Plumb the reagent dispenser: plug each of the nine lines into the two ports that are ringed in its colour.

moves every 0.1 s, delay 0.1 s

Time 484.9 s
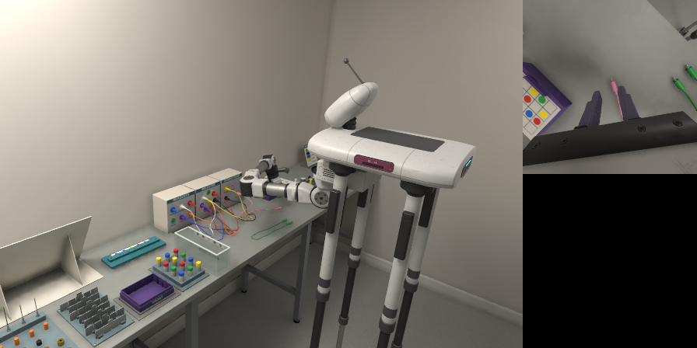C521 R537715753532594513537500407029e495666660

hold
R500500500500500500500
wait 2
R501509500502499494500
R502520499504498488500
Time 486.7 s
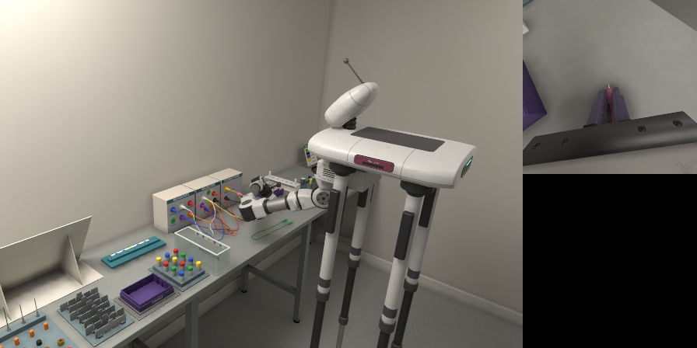C521 R538734753558576529544501410012e497690647

hold
R501496499
R500488499499501501500e498497502
R499476500499504502500
R497469500499509503500
R494468500498520507500
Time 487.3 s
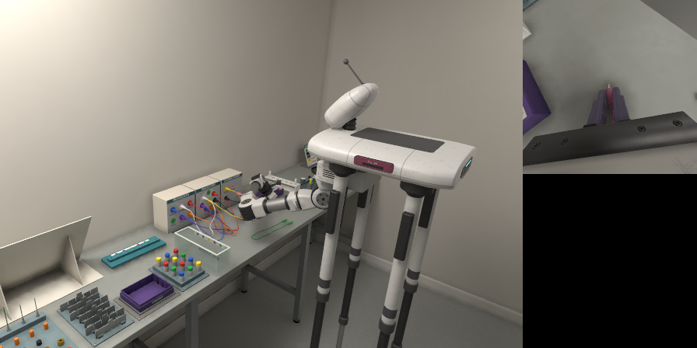C521 R538728752558578526540500408012e496686649

R491470500497530511500
R489471500499537514500
R488472500501541516500
R487474500503543517500
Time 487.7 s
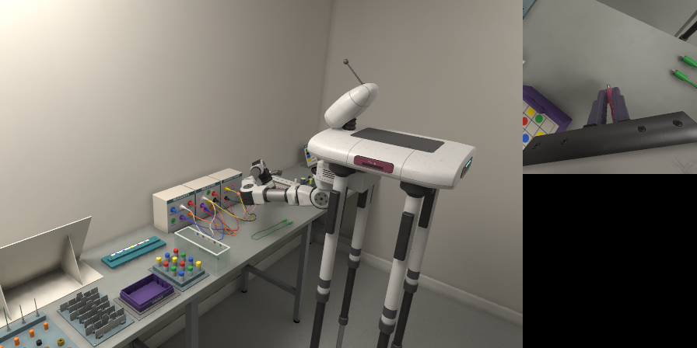C521 R534716752550587500498501400012e498669665

R487474500505544516500
R487474500507545513500
R487473500508545510500
R487472500507546506500e505460505
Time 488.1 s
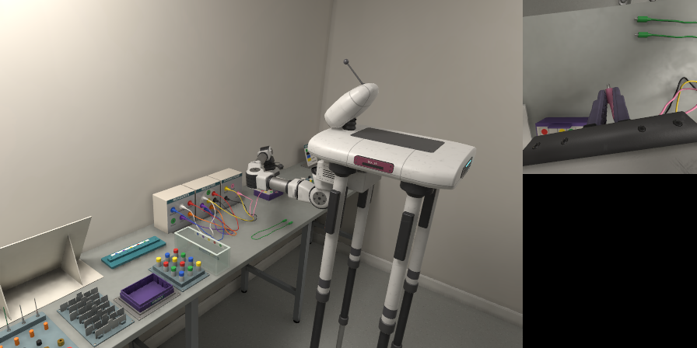C521 R529705752523596483439500421012e502655674

R487472500505548503500e505456502
R484474500503549501500e507457503
R481479500501549500500e506471502
R475487500500549499500e504475498
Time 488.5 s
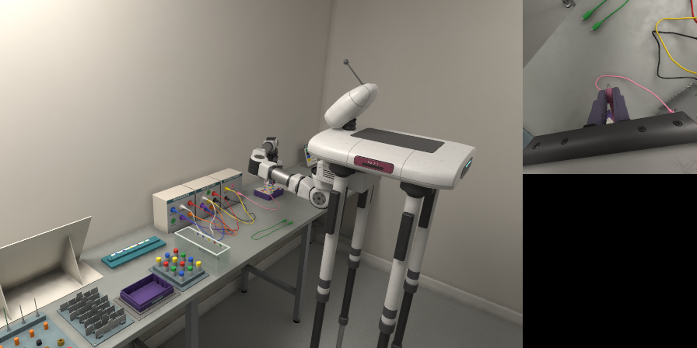C521 R524694751504598480403500478012e505639675

R471494499499550499500e500482494
R468497499500550499500
R468499500500550500500
R468500500498549501500
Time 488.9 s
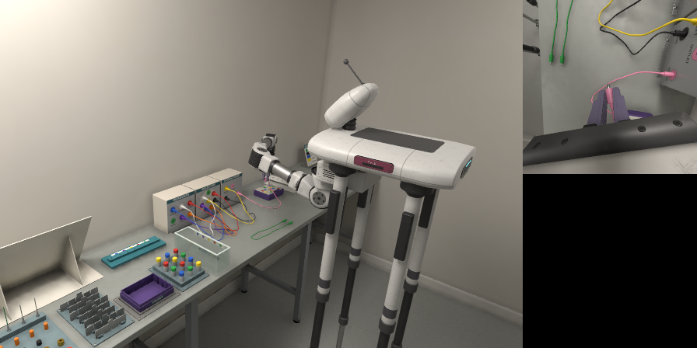C521 R512691751490598482411500546012e503634672

R469500499496549504500
R470500499495547507500
R471500499495546511500
R471500500497545514500e489494481
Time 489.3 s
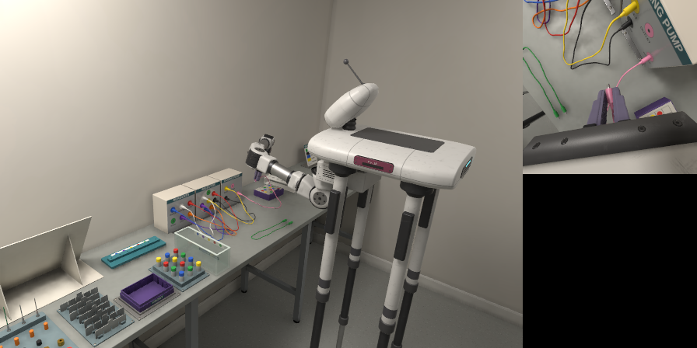C521 R499691750472595489461499592012e501632667

R471500500499544516500e485496474
R471500500501544516500
R472501500504543516500
R474503501505538513500
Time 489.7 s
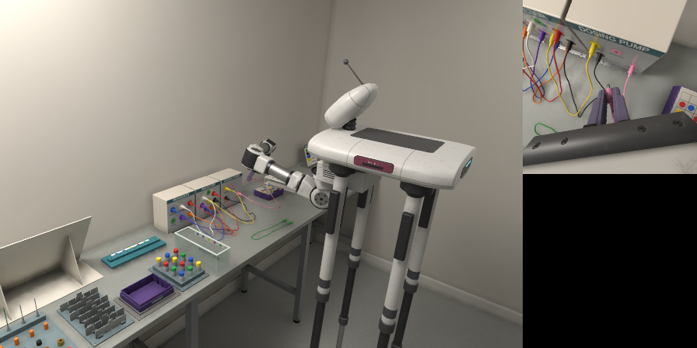C521 R485691749449584517530500595012e494629653

R477507503506532510500
R480514506504521506500
R483521509503511504500
R487524510
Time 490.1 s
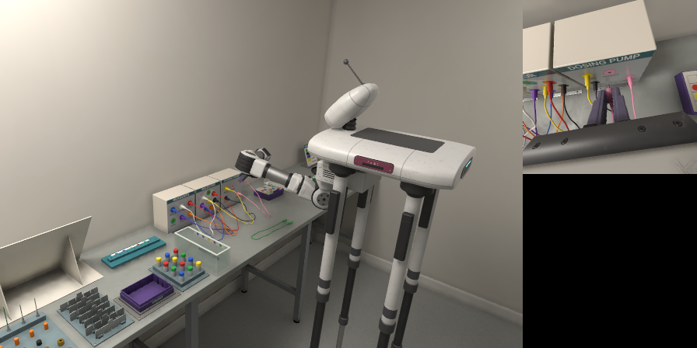C521 R477696751448577538559500580012e490633642

R490524508500502500500
R495520505
R497514502500500500500
hold
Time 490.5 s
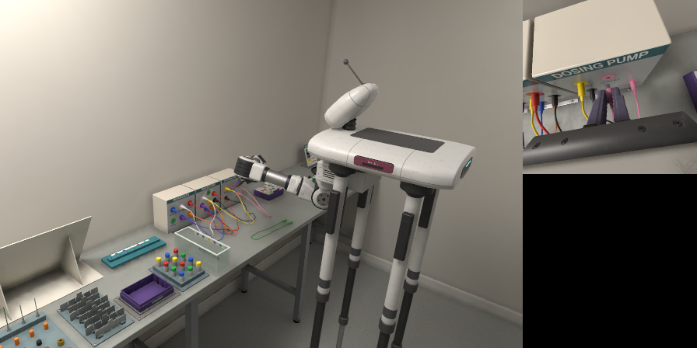C521 R474704753449577539561500579012e490638644

R500502500
hold
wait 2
R498500501
R497500503
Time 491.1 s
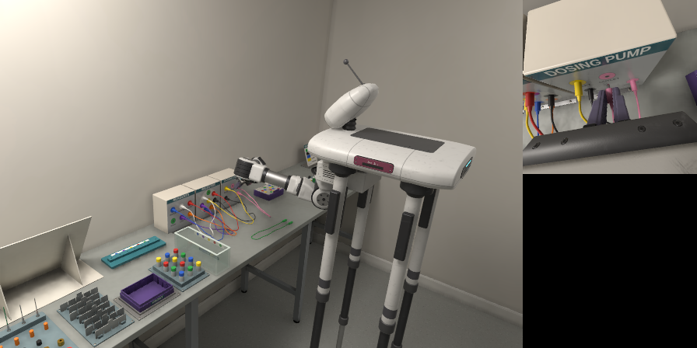C521 R473705753449577539561500580012e490638645

R496500504
R496500504
R496500504
R496500504
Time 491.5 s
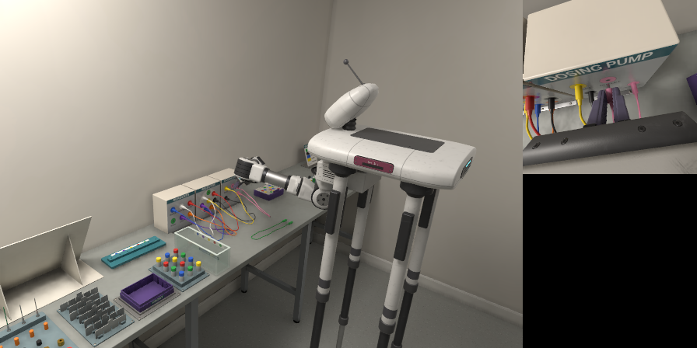C521 R472705754449577539561500580012e490638646

R496500503
R496500503
R495500503
R494500504
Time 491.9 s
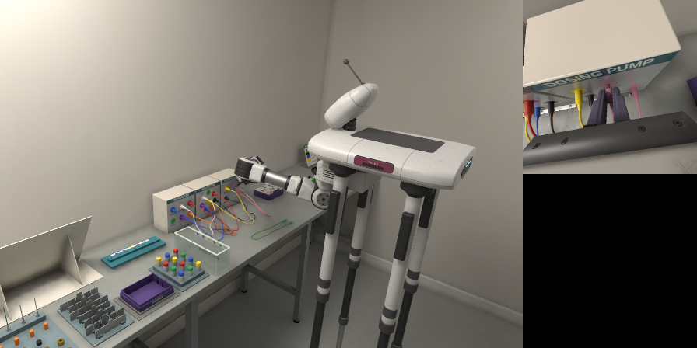C521 R470705756449577539561500579012e490639647

R494500505
R493500505
R492500506
R492500506
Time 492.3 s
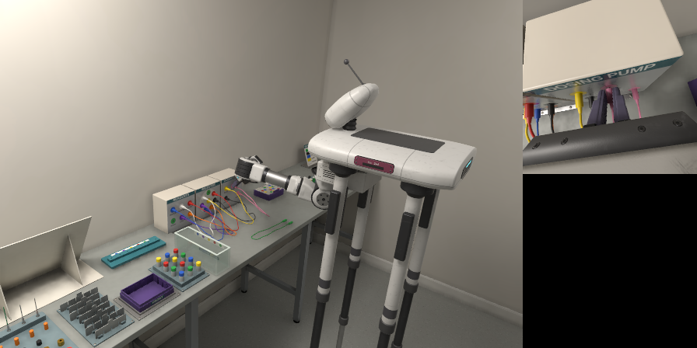C521 R469705756449577538561500579012e490639648

R493501505
hold
hold
R497500502
R500500500502500501514
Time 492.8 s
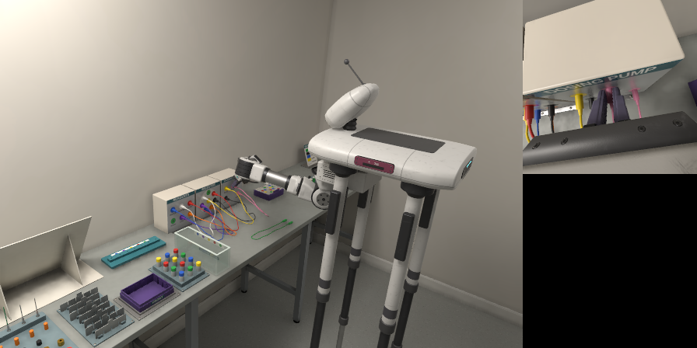C521 R469705757450578538561500579012e490639648

hold
R500500500
hold
hold
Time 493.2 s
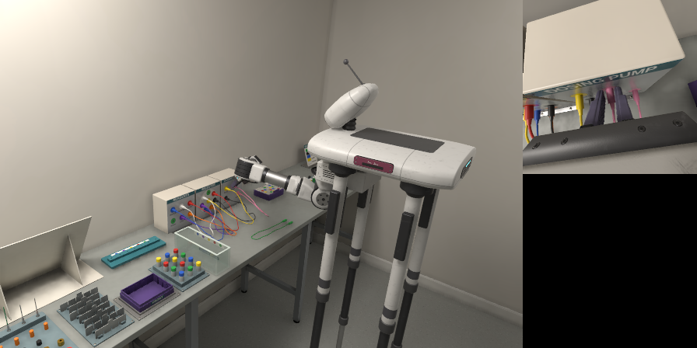C521 R469705756449577539561500580026e490639647

hold
hold
hold
R503496497500500500503
R507491494
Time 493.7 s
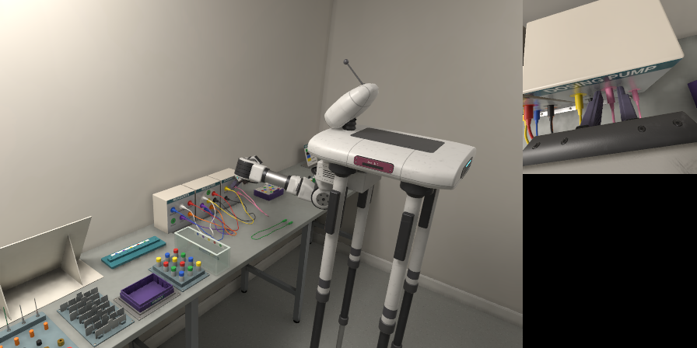C521 R470704756449577539561500579026e490639647

R513484489499497500500e500491495
R518481485498493499500
R523483482497484495500
R525487481496474492500
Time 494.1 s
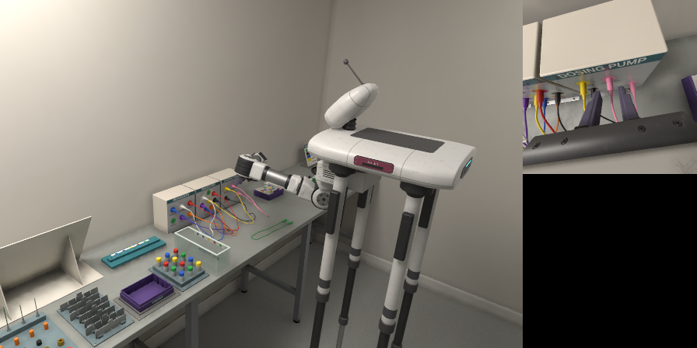C521 R477698751448579532552500586029e491634646

R527491480495465489500
R528495480495458486500
R528496479497455484500
R528497479499454484500
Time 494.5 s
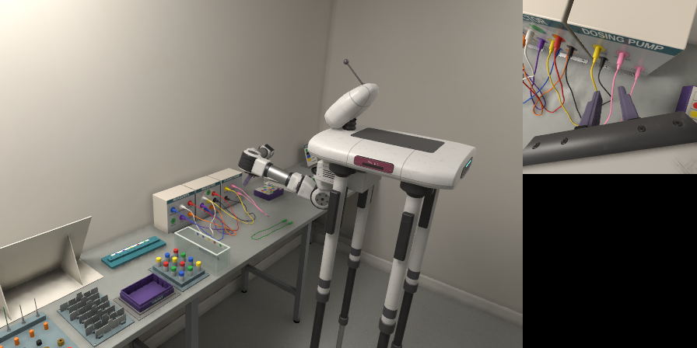C521 R490695742458591497491499600029e495633656

R528497479501454484500
R529496479504454486500
R529496479505454490500
R530496478505453493500
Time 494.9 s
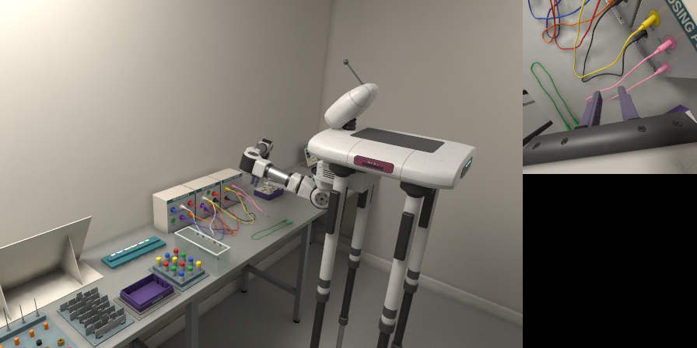C521 R503693734482597484432499573029e494635656

R531496478503451496500
R531496477501450499500
R531496477500449500500
R531496477500449501500
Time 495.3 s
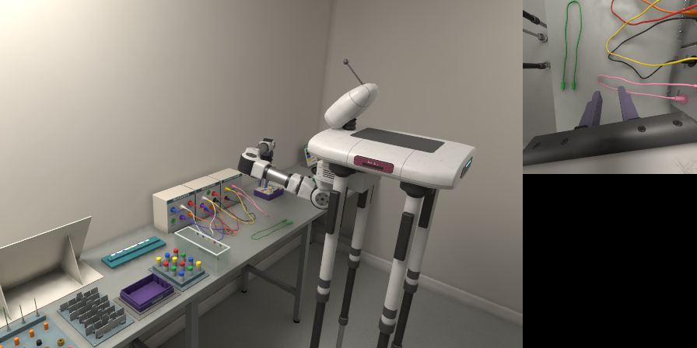C521 R514692726496598480402500520029e493635652

R531496477500449501500
R532496477500449500500
R532496477500449500500
R531497478500449500500
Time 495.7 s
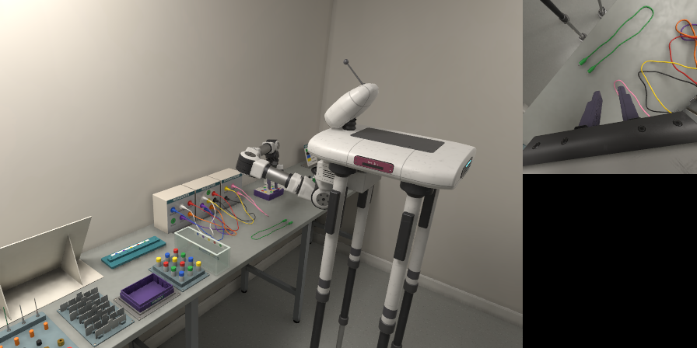C521 R528690718510598482413500450029e491631644

R529502480499450499500
R526510483498450497500
R522520488498449496500
R519527492498449496500
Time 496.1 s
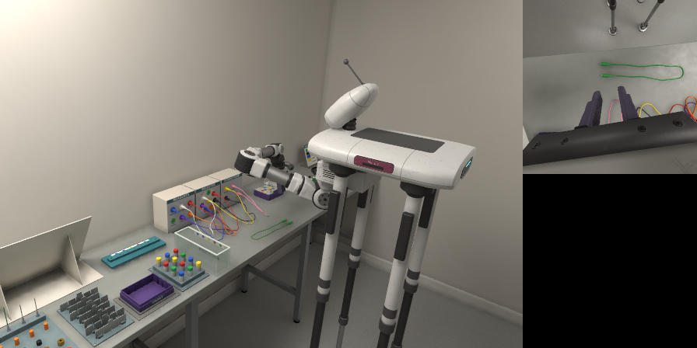C521 R540696711524597495477501403029e490627634

R519532494499450495500e496502481
R518534494500451495500
R517532494501452495500
R515529495501456496500
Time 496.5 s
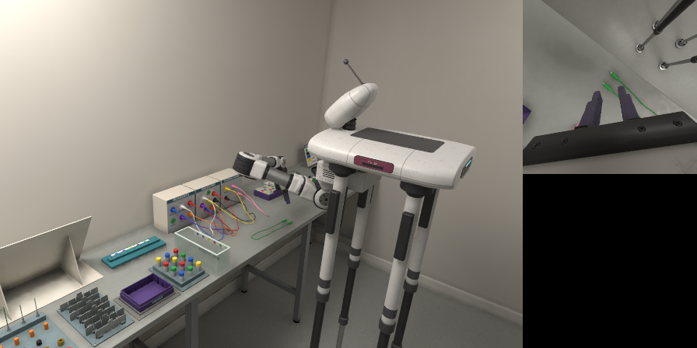C521 R547708709528595512537500407029e490626627

R512522496501466497500
R509515498501477497500
R504507499501488498500
hold
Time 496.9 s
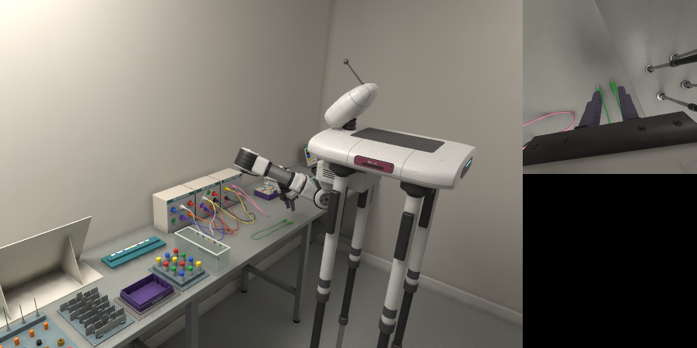C521 R551715708526594523567500426029e491622627

hold
hold
R501510501505499495500
R502520500510498488500
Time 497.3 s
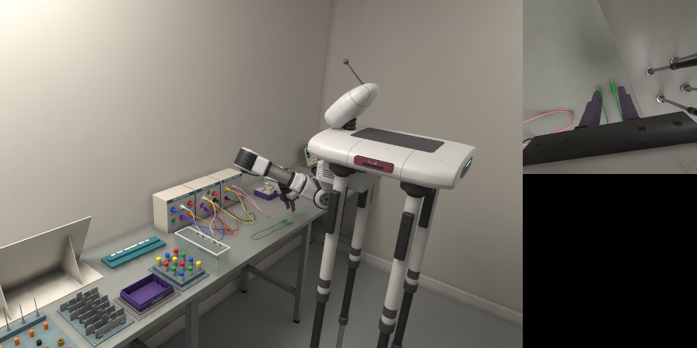C521 R551716709527593526568500427029e490623626

R503531499516497480500
R504536500520497477500
R504534500516497482500
R502527500510498490500
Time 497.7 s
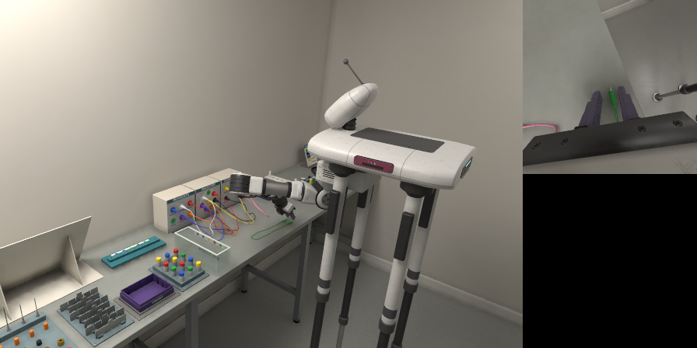C521 R551730708548573548571500429029e486650608

R501518500504499496500
R500512500501500499471
hold
R500502499
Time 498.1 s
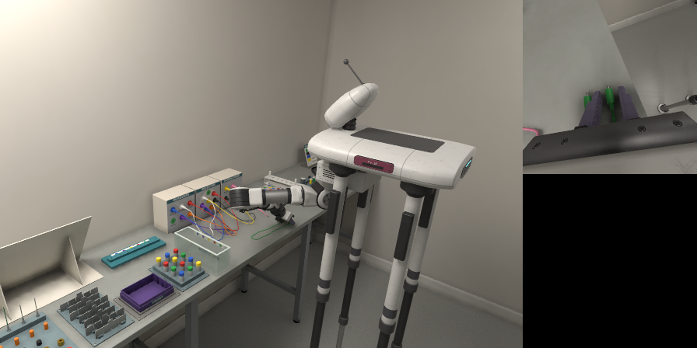C521 R551735709550570551571501430022e486657605

hold
hold
hold
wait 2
R500494500
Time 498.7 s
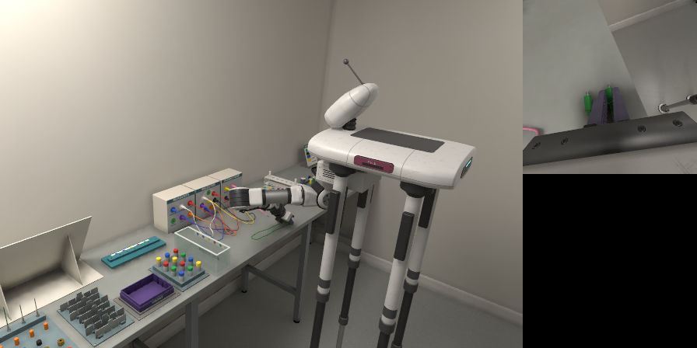C521 R551735708550570552571501430011e486657605

R500485500499501500500
R500474501498506502500e499488500
R500467503496513505500
R500468505493524511500
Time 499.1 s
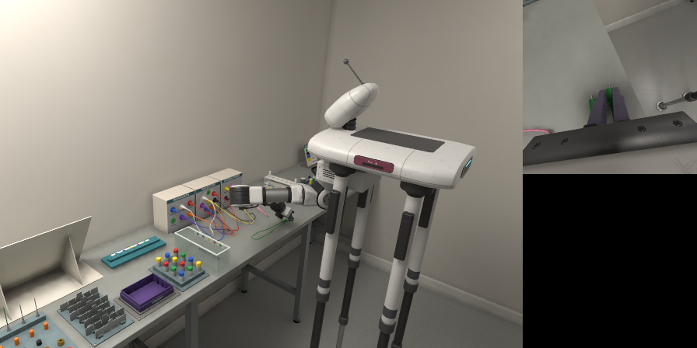C521 R551726709552573545565500424011e486652606

R500472507492534515500
R501474509493541519500e504475564
R501475509495544521500e510471567
R501475509498545523500e515467563
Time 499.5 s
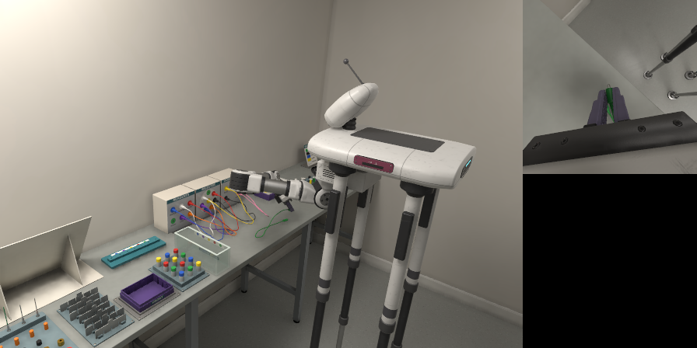C521 R552714712546589508516501401011e486641630

R500475509502545523500
R500476509506544523500
R499476509509545521500
R497476506509546515500
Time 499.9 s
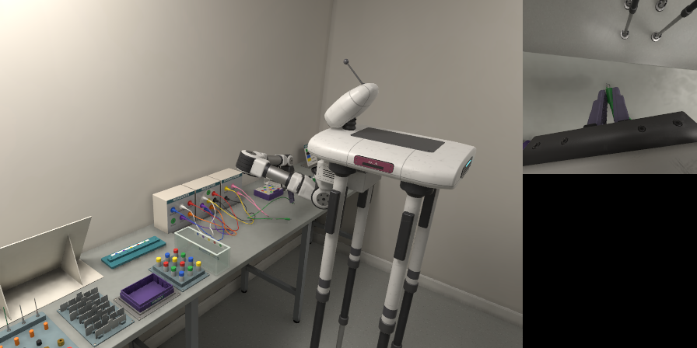C521 R552704716513599493453501412011e493627648

R493476503507547508500
R486476498501549501500
R480476494495551497500
R477476491490552497500e495510497
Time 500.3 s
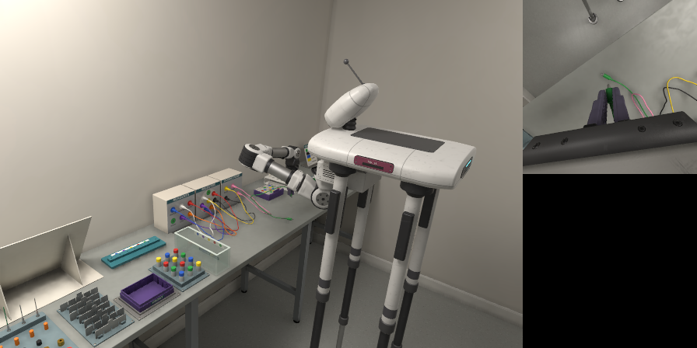C521 R547694715503600491407499463011e494625648

R476476490489553498500
R476475489488553501500
R476475490488553503500
R477475490489553506500
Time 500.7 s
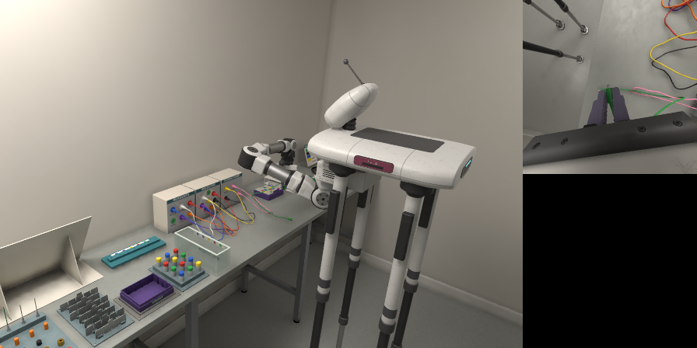C521 R537683710490597477407499536011e494626649

R477475490490553507500
R476475490492553509500e503479487
R475475490494553510500e503473475
R476475490496553510500e498479464
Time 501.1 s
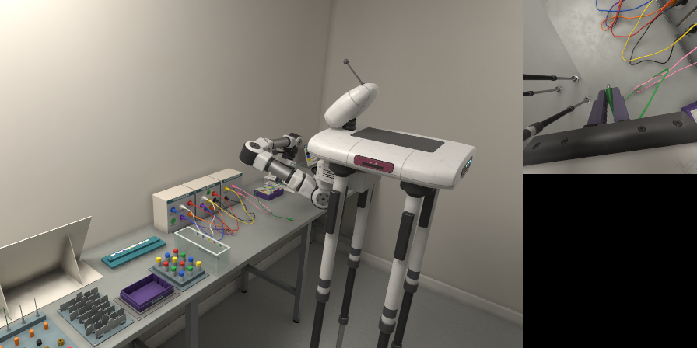C521 R527672705459590487466499594011e496618644

R477475490497553511500e492493457
R478475492500553511500
R481475494502552511500
R486470499504547511500
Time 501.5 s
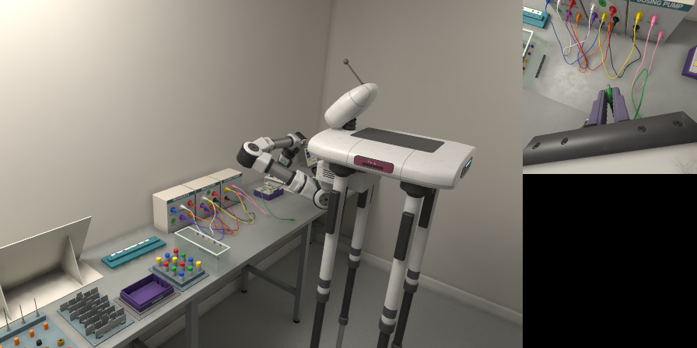C521 R519663701448583518531499595011e492619622

R492464505506540510500
R500454514507527510500
R506445520508515509500e504490502
R511438525508507509500e509475518
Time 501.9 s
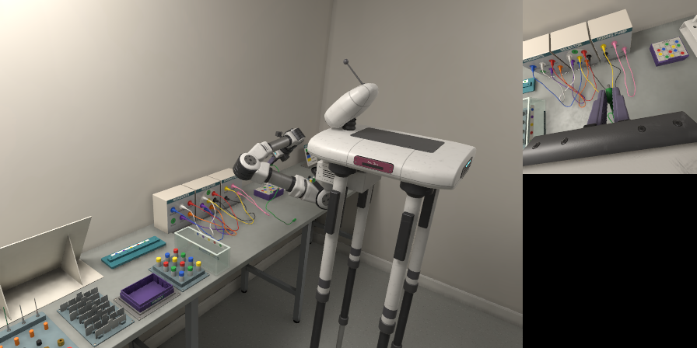C521 R518644706449572546567500574011e492621611

R512435526508503508500e510474527
R513434527509502508500e514472530
R513435526509502508500e516471525
R509435522509502508500e517472515
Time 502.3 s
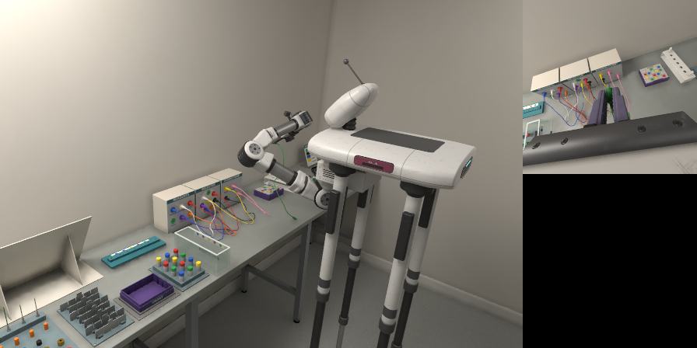C521 R523617717443560556570500571011e497609622

R503435515509502508500e515476507
R495444505508501507500e510485498
R487457497507500506500
R478476487504499503500
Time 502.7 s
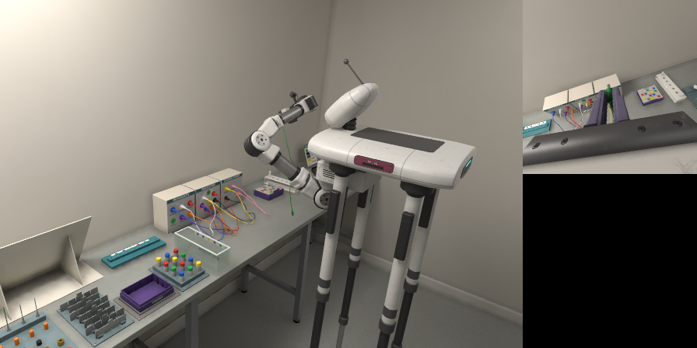C521 R521593719438547563571500570011e501602622

R470492479502497501500
R462502469500496500500e486522469
R456505462500496500500e488524458
R450507456499496500500
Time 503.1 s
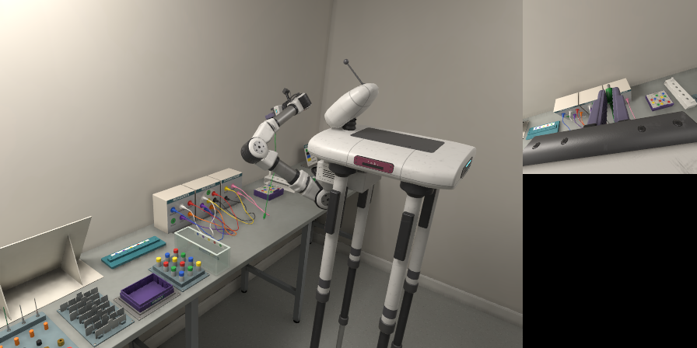C521 R508593707435546561569500573011e497610609

R448507452499496500500
R449506455499495499500
R451507461500495499500e497532465
R455509470500496500500e498530474
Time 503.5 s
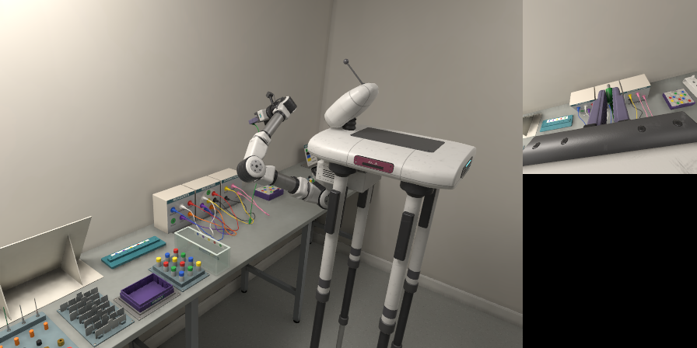C521 R488595688432547556564500577011e496623591

R459513479499496500500e498526481
R466523490
R472534500499498499500
R479545511499499499500
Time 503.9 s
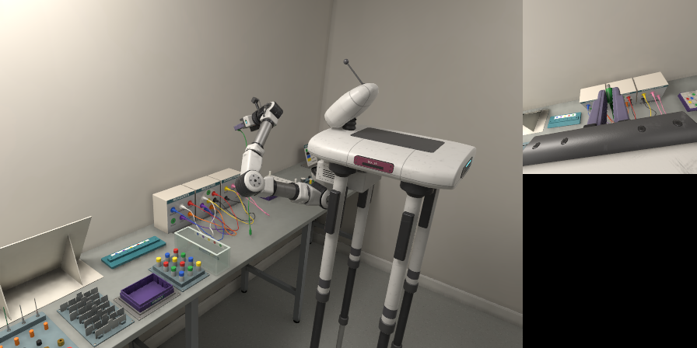C521 R473604682430548553561500579011e495634584

R484552519499500498500e493531504
R491558528498500497500e491529512
R495561533497500496500e491525516
R497563534496500496500e492522518
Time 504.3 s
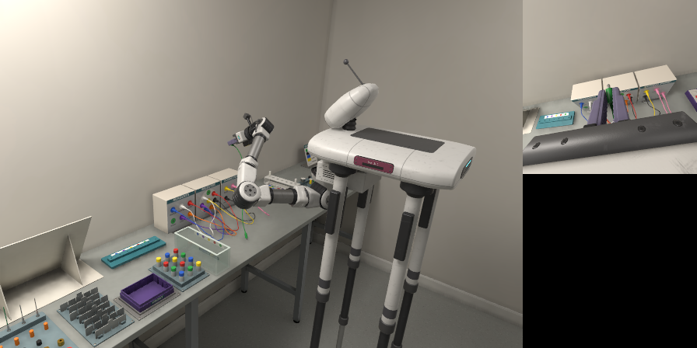C521 R468627692432552551560500580011e492646587

R497564533496501496500e492526521
R497562531496501495500
R495558527496500495500
R491553520496500496500
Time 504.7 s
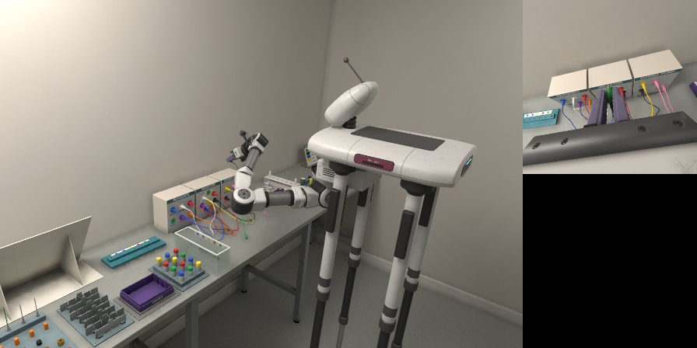C521 R465653704436559549561500580011e489656595

R486547515497500496500e499522509
R482544510497500496500e500523504
R479543506497500496500e502523502
R478542504496500496500
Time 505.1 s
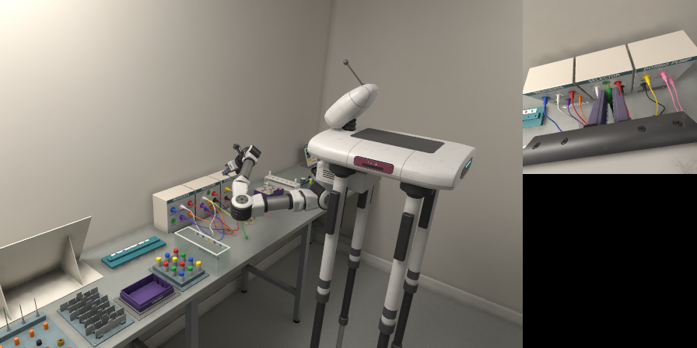C521 R457672709440565546561500580011e489665598

R478542504497500496500
R478541507498500498500
R479538509498500499500
R483534510499500499500e502518507
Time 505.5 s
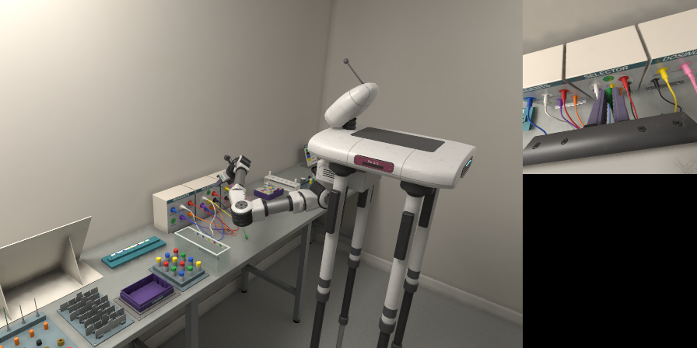C521 R448689711442569543560500580011e489671599

R488530510
R493525507
R496516504
R499508501
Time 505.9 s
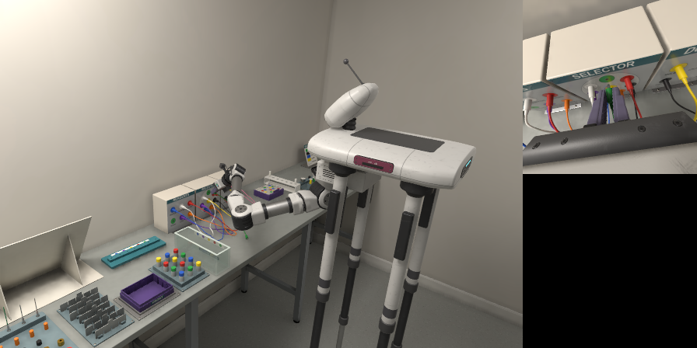C521 R444699714443569543560500580011e490677601

hold
hold
hold
hold
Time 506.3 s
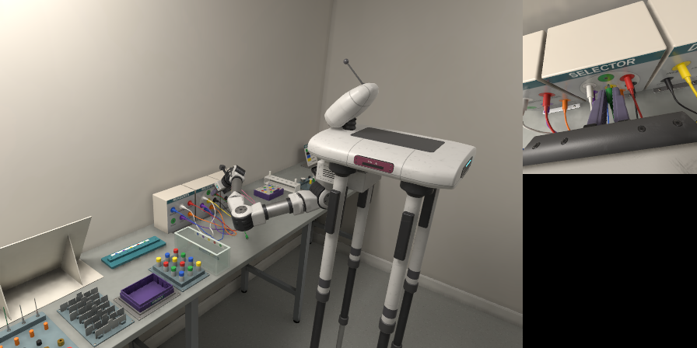C521 R444700714443569543560500580011e490677601

R499500500
R497500500
R495501501
R495501502
